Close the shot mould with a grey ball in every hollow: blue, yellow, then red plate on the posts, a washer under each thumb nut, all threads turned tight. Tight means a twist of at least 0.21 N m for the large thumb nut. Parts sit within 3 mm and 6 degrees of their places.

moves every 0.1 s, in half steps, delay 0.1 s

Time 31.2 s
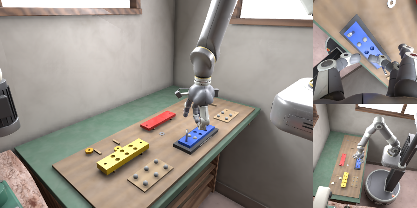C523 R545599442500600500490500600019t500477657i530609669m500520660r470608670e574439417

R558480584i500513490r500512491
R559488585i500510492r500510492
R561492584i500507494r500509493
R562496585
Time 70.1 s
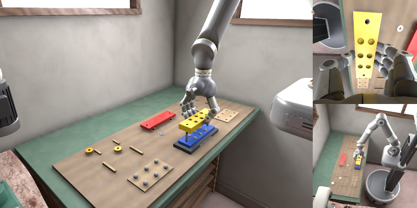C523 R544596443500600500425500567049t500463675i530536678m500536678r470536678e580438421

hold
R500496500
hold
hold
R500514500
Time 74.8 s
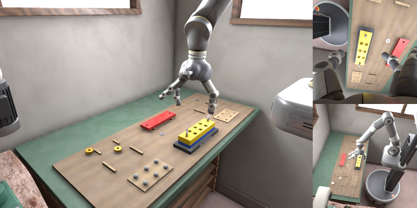C523 R533577432499600501415499553106t500429676i530625657m500559678r470625657e589430409

R426500429498480499500t500508499m500488497
R425500428499480502500t500509500m500488493
R426500426499480502500t500510500m500487486
R428500427500480500500t500510500m500487485
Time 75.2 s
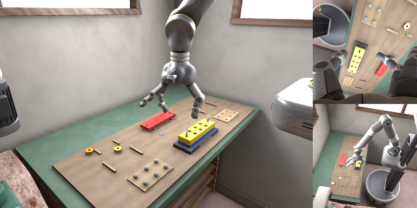C523 R516576416500600500408500539081t500439676i530625657m500543673r470625657e581432406

R428500427500480500500t500510500m500489490
R426500429499480502500t500510497m500490495
R426502429499480502500t500512491m500490499
R426508429500480500500t500512487m500495500
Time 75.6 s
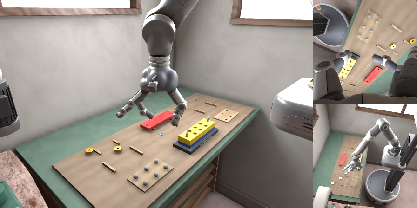C523 R500576401500600500403500524054t500451674i530625657m500528660r470625657e571436404

R432526434500482500500t500513485m500495500
R445552444500482503500t500511490m500496500
R459576459500482503500t500508495
R473592473499484502500t500506499
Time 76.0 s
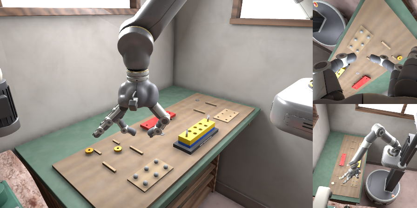C523 R486585387501600500400501510032t500467658i530625657m500522660r470625657e557445400

R481598485499486502500t500505500
R491596492500488503500t500507500
R497582497500492503500t500506500
R500562500500494503500t500505500
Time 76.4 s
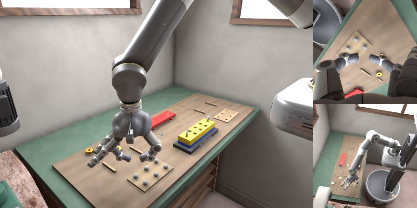C523 R483606383501600500400501500024t500473658i530625657m500521660r470625657e544459400

R500538503t500501500i500499500m500497499r500499500
R502518501t500503498i500496503m500491496r500497503
R502506501499500502500t500501499i500500499m500497499r500500499
Rt500501500m500503501
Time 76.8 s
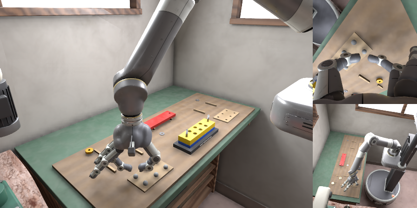C523 R482613383500600500400500498016t500477657i530622659m500516658r470624658e540465399

Ri500503498r500501499
Ri500501499r500503497
Rr500503497
Rr500505496
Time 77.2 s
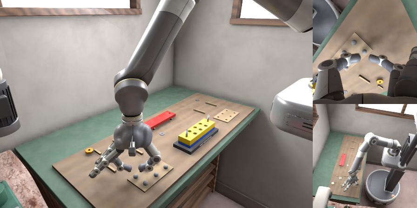C523 R483613383500600500400500498020t500477658i530624657m500520660r470621660e540465400

Ri500501500r500503497
hold
Rr500504496
hold
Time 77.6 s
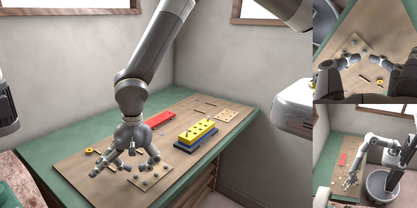C523 R483613383500600500400500498020t500477658i530625657m500520660r470620661e540465400

R500504500r500505496
R500512497r500505496
R500522497
R500528500r500501499e486522504
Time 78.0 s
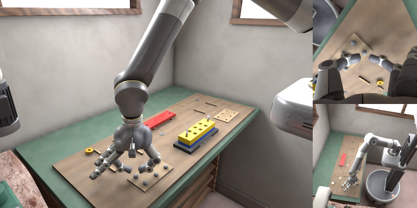C523 R482615383500600500400500498020t500477658i530624658m500520660r470624658e539466399

R500526500r500501499
R500520500
R500510500
R500504500
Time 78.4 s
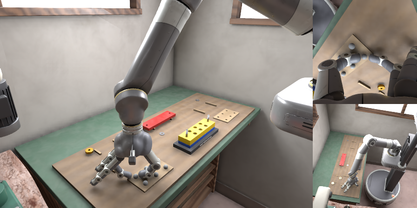C523 R482620383500600500400500498020t500477658i530624658m500520660r470623658e536470400

hold
Rt500503500m500497500
Rt500505500m500495500
hold
Rt500504500m500496500
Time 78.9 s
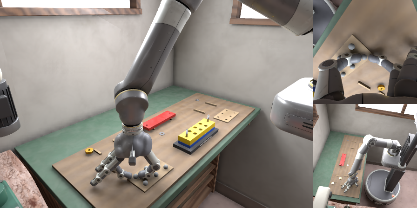C523 R482620383500600500400500498016t500479657i530624658m500518660r470623658e536470400

Rt500498500m500500501
Rt500502498i500499500m500494497r500499500
Rt500506496i500496504m500487493r500496503
Rt500511494i500493506m500483490r500493506
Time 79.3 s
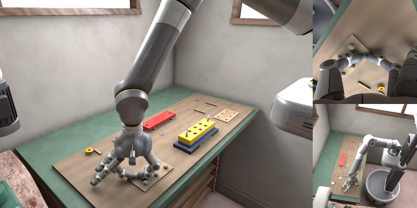C523 R482620383500600500400500498012t500480657i530623658m500516660r470622659e536470400

R500498500t500510495i500492506r500494505
R500488500t500511495i500491506m500484492r500495504
R502474501i500493505r500495504
R506446508t500511495i500492505m500483491
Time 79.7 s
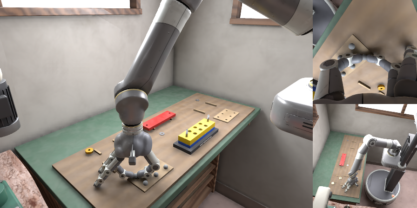C523 R482619383500600500400500498008t500482657i530611667m500514659r470612667e537468400

R516420516i500492505r500497502
R535416534
R551426552i500494503
R562444566
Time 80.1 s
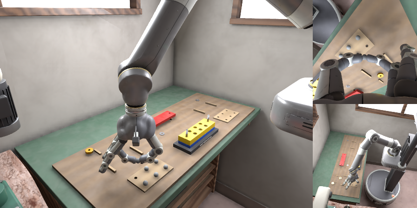C523 R486604387499600500400499498008t500482657i530604672m500514659r470607671e546458402

R568462574i500496502r500501499
R575478579i500495502
R576488581
R576496581
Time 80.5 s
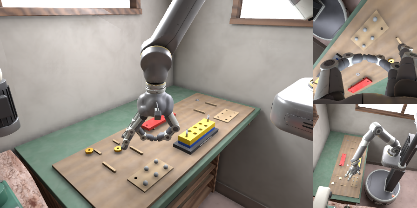C523 R501595403499600500400499498008t500482657i530599675m500514659r470604673e559446410

R575500579i500498501
R575504579
R575508579
R573516578
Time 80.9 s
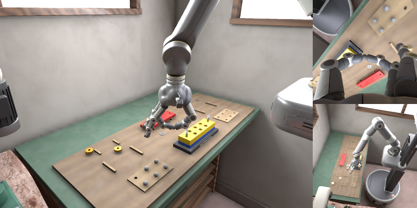C523 R517595420499600500400499498008t500482657i530595676m500514659r470603674e570442418

R570526573
R554542554
R532552534501500498500
R514544514
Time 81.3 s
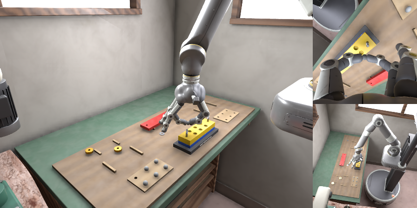C523 R533603436500600499400500498008t500482657i530595676m500514659r470603674e574445428

R503528503t500509496m500486493r500505497
R500514500t500503498m500494497r500502499
R499506502t500499500m500501500r500499500
R498504499t500498500m500502500r500498501
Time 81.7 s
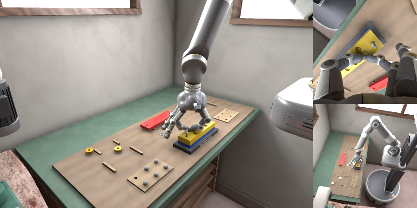C523 R534608437500600500400500498009t500482657i530595676m500514660r470605673e571448429

Rt500497500m500502500
R500500500t500496499m500503499
Rt500496500i500504498m500504500r500503498
Rt500498500i500511494m500503500r500508495
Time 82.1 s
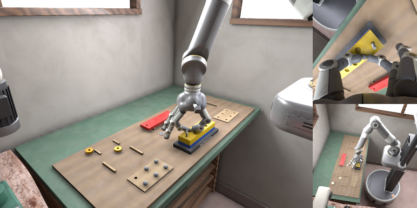C523 R534609437500600500400500498016t500478657i530595676m500518660r470603673e571448429

Ri500519489r500514490
R500498500t500500501i500519488m500501500r500513491
R500482500i500517488r500511492
R497464495i500511491r500509492
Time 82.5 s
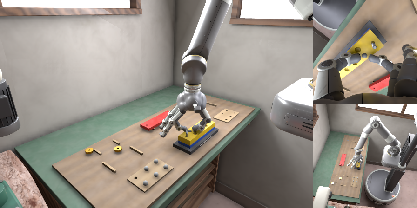C523 R534608438500600500400500498019t500477657i530612667m500520660r470615665e571448429

R482450472i500507494r500506495e527470480
R465448448i500504497
R450464428
R442484416i500501499r500503497
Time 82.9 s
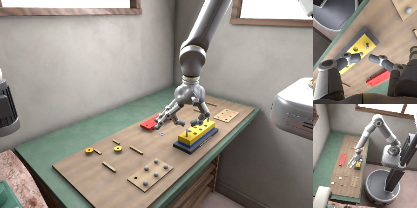C523 R530599432500600500400500498020t500477658i530623658m500520660r470621660e575442424

R441496415r500502498
R441498415r500502498
R441500415r500504496
R441502415
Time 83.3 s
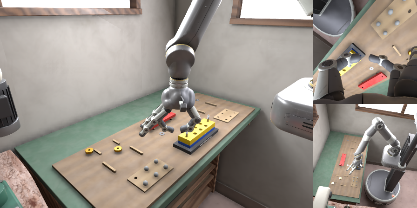C523 R517596413500600500400501498020t500477658i530624657m500520660r470622660e567443414

R439504414
R442508413
R442516416
R444526417
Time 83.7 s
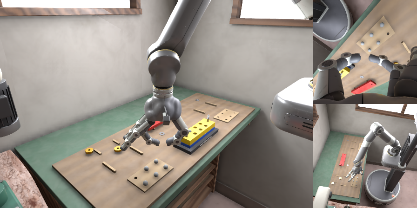C523 R503597394501600500400501498020t500477658i530624657m500520660r470622659e557447405

R449538427
R459550440
R475550464
R489542485
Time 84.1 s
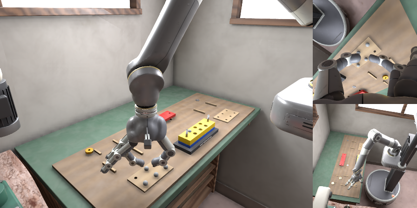C523 R492607377501600500400501498020t500477658i530624657m500520660r470622659e543458395

R497526497
R500514500
hold
R502502501
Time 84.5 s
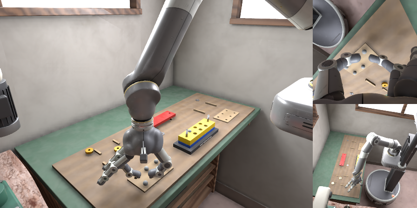C523 R491613376501600500400501498020t500477658i530624657m500520660r470622659e541461394

hold
hold
hold
R500510500
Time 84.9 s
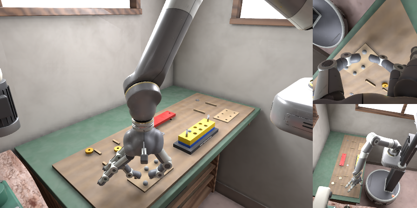C523 R491613376500600500400500498020t500477658i530624657m500520660r470622659e541461395

R500520500
R499528502
R500530500
R500522500
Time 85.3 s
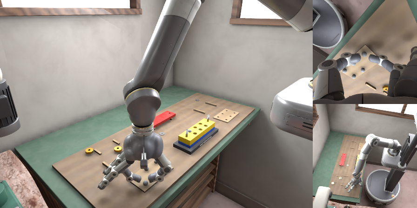C523 R491618376501600500400501498020t500477658i530624657m500520660r470622659e539464394

R500514500
hold
hold
Rt500504500m500496500r500503498
Rt500505500
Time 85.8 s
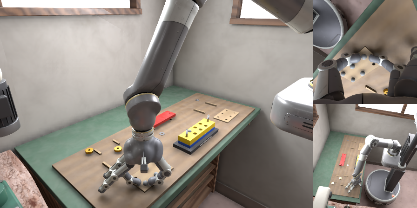C523 R490620376500600500400500498020t500477658i530624657m500520660r470622659e537466394

Rm500496500
Rt500499500m500496500
Rm500495500
Rt500503498i500498502m500494497r500498502
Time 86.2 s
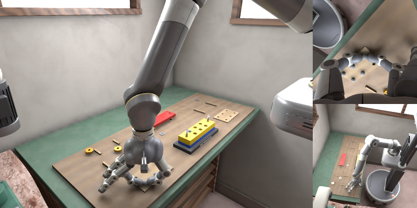C523 R491620376500600500400500498012t500481658i530624657m500516660r470624657e538466394

Rt500508496i500496504m500489494r500493506
Rt500512493i500493506m500485490r500493506
Rt500511494i500492506r500492506
R501488498t500512494i500492506m500484491r500492506
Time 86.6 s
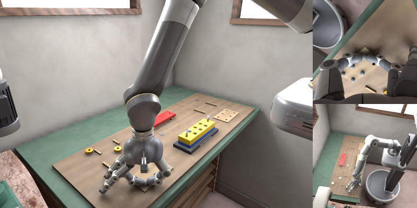C523 R490620376500600500400500498009t500481657i530621660m500514659r470619661e537466394

R502470501t500511495i500492506r500492506
R508442509i500492505r500492505
R518418520i500492505r500492505
R532414539i500492505m500483491r500492505
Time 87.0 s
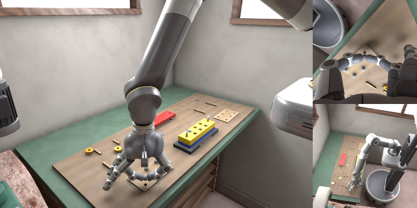C523 R491613377500600500400500498008t500482657i530611668m500514659r470610668e541461395

R550428559i500492505r500492505
R561448571i500492505r500492504
R566464580i500492504r500495502
R569480583e557470550
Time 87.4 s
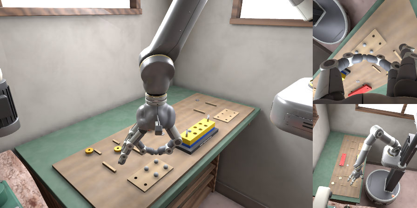C523 R501598388499600500400499498008t500482657i530601673m500514659r470600674e556447401

R571490584r500496501e553476549
R571496587e549480541
R571498584
R571500584
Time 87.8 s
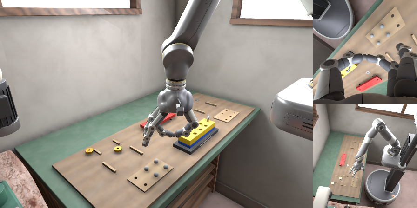C523 R518594409500600500400500498008t500482657i530596676m500514659r470594676e571440413

R571504584
R571514584
R564528576
R544546554
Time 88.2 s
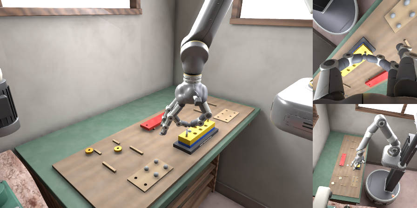C523 R532596425500600500400500498008t500482657i530596676m500514659r470594676e577439420

R521558528
R508548509
R502528501t500508496i500499500m500487493
R500514500t500503499m500495498
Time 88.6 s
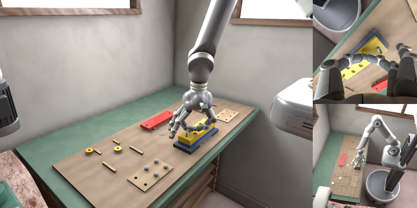C523 R538607433500600500400500498008t500482657i530596676m500514659r470594676e573445427

R500506500t500499500i500501500m500501500
R500502500t500498500i500501500m500502500
Rt500497499m500503499
Rt500496499m500503499
